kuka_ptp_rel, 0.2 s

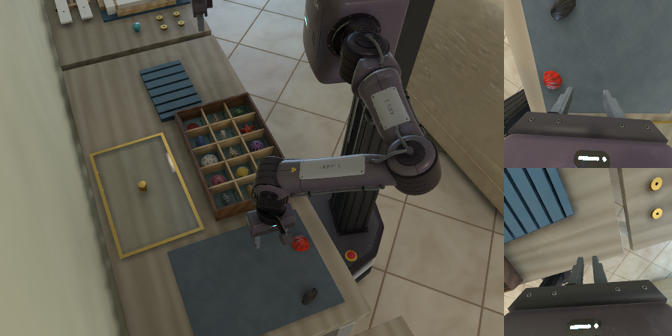R joints 97 80 -109 103 -77 -2 -67, 412 -418 133, 0 0 -100, 0 -100 0, 16. L joints 91 96 -115 117 -68 -11 28, 311 430 77, 0 0 -100, 99 15 0, 56. Torso joints 797. Base. Camera 454 1065 1198, -9 -61 -79, -99 15 0

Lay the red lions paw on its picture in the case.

R: PTP_REL {A1 -0.04, A2 -0.20, A3 -0.02, A4 -0.19, A5 0.02, A6 0.05, A7 0.01}
L: PTP_REL {A1 -0.02, A2 -0.20, A3 -0.04, A4 -0.19, A5 0.04, A6 0.08, A7 0.02}
SET_base({forward -13.4, left -28.6, turn_left 4.57})
